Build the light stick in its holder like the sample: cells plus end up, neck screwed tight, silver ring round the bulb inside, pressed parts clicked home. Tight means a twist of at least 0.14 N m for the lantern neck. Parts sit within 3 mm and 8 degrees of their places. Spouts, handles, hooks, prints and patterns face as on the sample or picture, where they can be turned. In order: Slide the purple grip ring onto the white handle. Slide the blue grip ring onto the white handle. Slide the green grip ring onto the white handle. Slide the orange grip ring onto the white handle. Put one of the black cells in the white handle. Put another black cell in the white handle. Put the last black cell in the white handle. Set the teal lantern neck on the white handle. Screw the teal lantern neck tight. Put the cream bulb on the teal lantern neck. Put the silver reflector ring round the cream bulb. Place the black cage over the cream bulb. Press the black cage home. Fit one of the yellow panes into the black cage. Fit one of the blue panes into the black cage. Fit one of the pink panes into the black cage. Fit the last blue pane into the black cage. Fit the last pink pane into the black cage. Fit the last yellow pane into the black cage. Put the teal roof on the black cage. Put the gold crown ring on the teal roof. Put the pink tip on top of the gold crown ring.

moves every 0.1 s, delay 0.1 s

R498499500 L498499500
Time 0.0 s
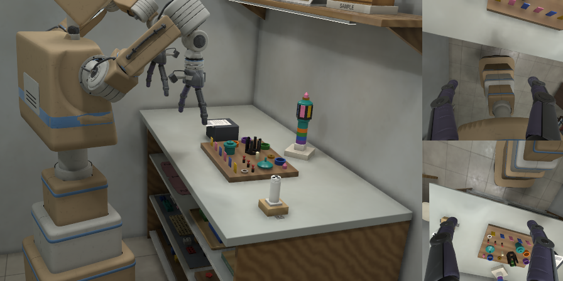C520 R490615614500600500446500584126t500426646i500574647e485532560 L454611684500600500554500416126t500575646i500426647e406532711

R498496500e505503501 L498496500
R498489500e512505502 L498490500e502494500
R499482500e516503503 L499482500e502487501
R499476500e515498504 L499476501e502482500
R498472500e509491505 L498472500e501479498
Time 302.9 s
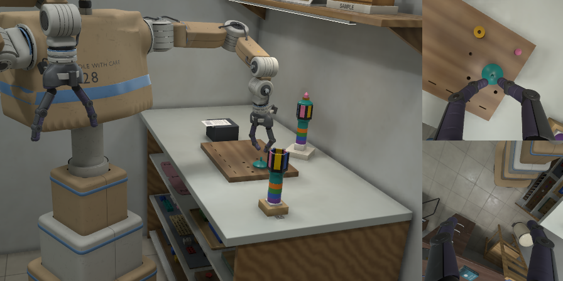C520 R423592502500600500566500575126t500426646i500574647e372518486 L554656657511599513575500434016t500517646i500484647e522560687

L499514501
L499513501
L498512500
L499509500
L499504500
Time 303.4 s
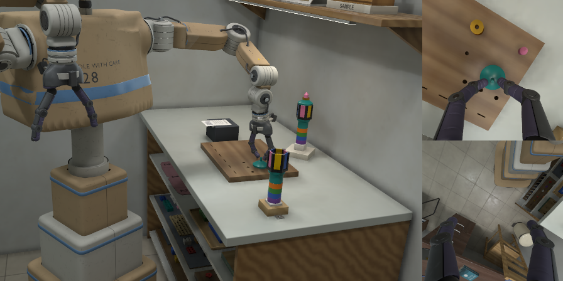C520 R423592502500600500566500575126t500426646i500574647e372518486 L553664657511599513575500434016t500517646i500484647e524563685

hold
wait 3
Lt500494500i500505500
hold
Lt500494500i500505500
Lt500494500i500505500
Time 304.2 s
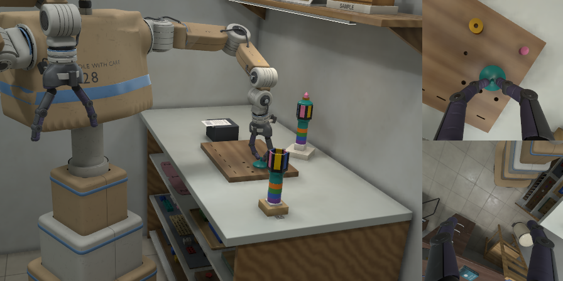C520 R423592502500600500566500575126t500426646i500574647e372518486 L554665657511599513575500434008t500512647i500487647e524563685

Lt500498499i500501499
Lt500484492i500523488
Lt500471481i500541471
Lt500463472i500550456
L499495500
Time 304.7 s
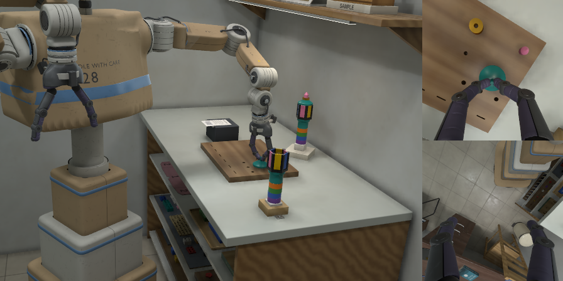C520 R423592502500600500566500575126t500426646i500574647e372518486 L554665657511599513575500434001t500508646i500490646e524563685

L499490500t500467476i500547460
L498482495t500472482i500543468
L497474487500502500500t500477487i500537476e503490496
L497468478500504500500t500483491i500529483e506487490
L497466469500505500500t500480489i500532480
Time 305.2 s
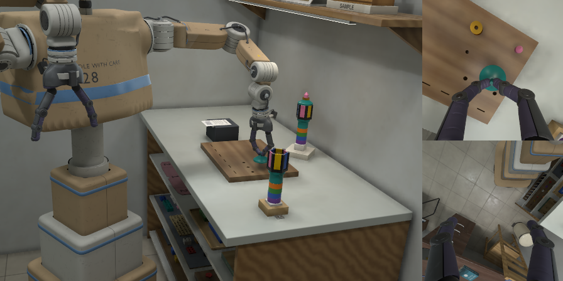C520 R423592502500600500566500575126t500426646i500574647e372518486 L553658654512599512574500433001t500507645i500490646e524561685

L496464464501506500500t500476485i500537475e511484476
L495463461501507500500t500472482i500541470e511475471
L495464462500507500500t500469479i500545465e509472469
L496463463500507500500t500466476i500548459e506470468
L496462462500506501500t500467476e504467464
